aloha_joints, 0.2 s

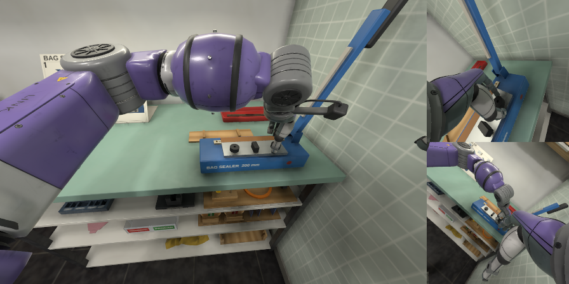R joints 64 145 13 131 -19 49 173, 338 -151 261, 0 -1 -100, 80 60 -1, 96, tips 15 -12 123, 21 106 124, 4 106 125, -13 107 122. L joints 140 24 -92 102 67 -78 72, 577 -17 83, 0 0 -100, -99 16 0, 17, tips 15 -24 124, 16 -70 125, 6 -42 71, -10 -40 64. Torso joints 239. Base. Head 22 37. Camera 215 32 334, 74 30 -61, 37 -93 0
[2.446, 0.412, -1.612, 1.779, 1.169, -1.354, 1.265, 0.18, 0.015, -0.024, 0.124, 0.016, -0.070, 0.125, 0.006, -0.042, 0.071, -0.010, -0.040, 0.064, 1.110, 2.534, 0.228, 2.295, -0.339, 0.854, 3.013, 1.00, 0.015, -0.012, 0.123, 0.021, 0.106, 0.124, 0.004, 0.106, 0.125, -0.013, 0.107, 0.122, 0.239, 0.000, 0.000, 0.000, 0.380, 0.651]

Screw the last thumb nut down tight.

[2.499, 0.247, -1.664, 1.667, 1.198, -1.640, 1.743, 0.19, 0.015, -0.025, 0.124, 0.015, -0.070, 0.125, 0.006, -0.043, 0.074, -0.010, -0.040, 0.066, 1.115, 2.534, 0.231, 2.289, -0.336, 0.862, 3.013, 1.00, 0.015, -0.012, 0.123, 0.021, 0.106, 0.124, 0.004, 0.106, 0.125, -0.013, 0.107, 0.122, 0.237, 0.000, 0.000, 0.000, 0.380, 0.651]
